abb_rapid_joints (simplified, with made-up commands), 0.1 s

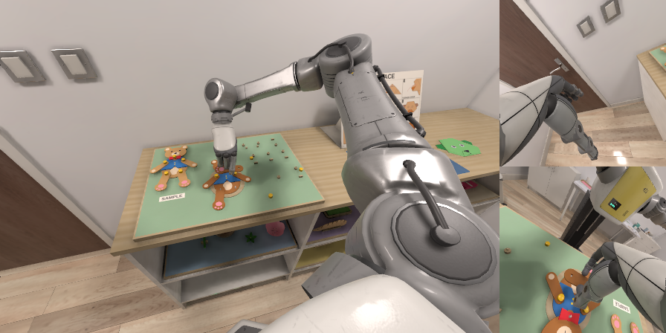R joints 93 66 -107 86 -40 86 52, 526 -256 85, 0 1 -100, -88 47 0, 10, tips 17 32 122, 18 71 124, 7 48 69, -11 46 62. L joints 59 78 -14 122 81 -103 51, 564 368 334, 0 0 -100, -100 0 0, 104, tips 9 10 133, 25 -112 135, 6 -113 135, -11 -113 131. Torso joints 593. Base. Head -35 42. Camera 124 -48 499, 61 -43 -67, -57 -82 0
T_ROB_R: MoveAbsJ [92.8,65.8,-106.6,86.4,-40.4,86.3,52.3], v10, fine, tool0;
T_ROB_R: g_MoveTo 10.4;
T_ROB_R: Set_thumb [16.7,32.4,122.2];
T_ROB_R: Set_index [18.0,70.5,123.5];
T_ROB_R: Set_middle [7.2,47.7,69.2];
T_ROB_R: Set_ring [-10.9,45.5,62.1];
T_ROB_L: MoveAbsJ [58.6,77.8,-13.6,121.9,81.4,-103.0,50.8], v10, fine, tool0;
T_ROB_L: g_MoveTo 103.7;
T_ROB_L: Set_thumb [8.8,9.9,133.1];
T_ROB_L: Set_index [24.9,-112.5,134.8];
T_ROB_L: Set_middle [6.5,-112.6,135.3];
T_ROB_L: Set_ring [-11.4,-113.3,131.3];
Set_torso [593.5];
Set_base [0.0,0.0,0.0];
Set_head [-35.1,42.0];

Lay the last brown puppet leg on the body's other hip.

T_ROB_R: MoveAbsJ [94.1,61.9,-105.8,87.0,-47.6,94.5,39.4], v200, fine, tool0;
T_ROB_R: g_MoveTo 0.0;
T_ROB_R: Set_thumb [16.6,37.4,120.7];
T_ROB_R: Set_index [18.7,65.4,121.3];
T_ROB_R: Set_middle [7.2,47.7,69.1];
T_ROB_R: Set_ring [-10.9,44.7,62.6];
